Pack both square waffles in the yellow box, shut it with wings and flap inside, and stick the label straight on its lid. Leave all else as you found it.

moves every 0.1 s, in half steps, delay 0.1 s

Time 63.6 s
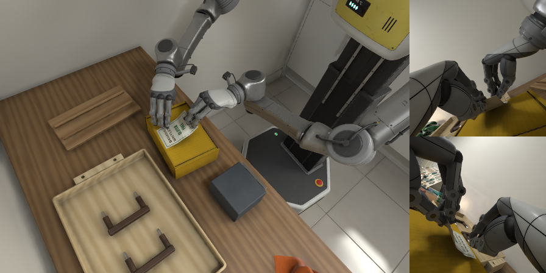C556 R483666362496577436495436424000t518544634i525555635m506554635r488555631e527631486 L502664368433563461546577544000t517458634i525447635m507444635r489450630e607640336

R515528487 L508512502t496487495
R510524497 L504504500t496487495
R512520505t501504499i499496499m500499499 Lt496487495
R519518510t501507498i499492498m500497499 Lt495487495
R523514512t501507497i498490496m500496498 Lt495487496i499501499
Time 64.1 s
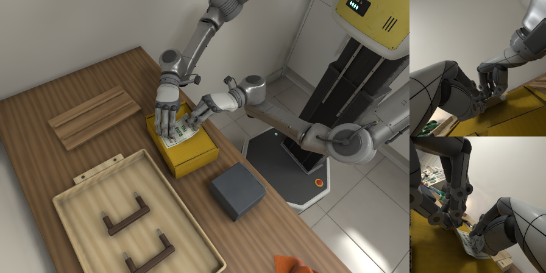C556 R486671360496576435495435424000t519550632i526559637m507555635r488555631e531634484 L502666368432562460546578543000t517458634i525447635m507444635r489449631e608640337

R526510513 Lt495487496i499501499
Rt500499500i498492497m500497498r500496500 Lt495487496i499501499r500502499
R512510505t499497501m499498499 Lt495487495i500502499
Lt495487495
Lt495487495
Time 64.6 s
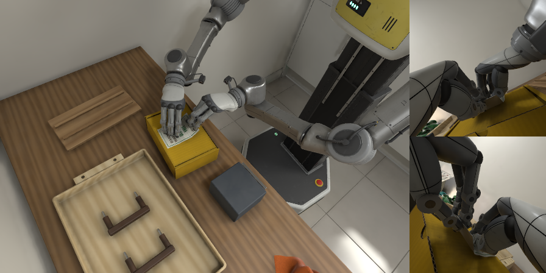C556 R489671362496576435495435424000t519552630i527559637m506555635r488552631e532635487 L502666368432562460546578543000t517458634i524447635m507444635r489448631e608640337

Rt499498502i497491497 Lt496490496i500501499m500502499
Rt499498502 Lt499496499i499500500m500501500r500501500
Rt499498502 L502496499t500501500i500499500m500499500r500499500
Rt499497501
Rt499497501 L502494499i500498501m500498500r500499500
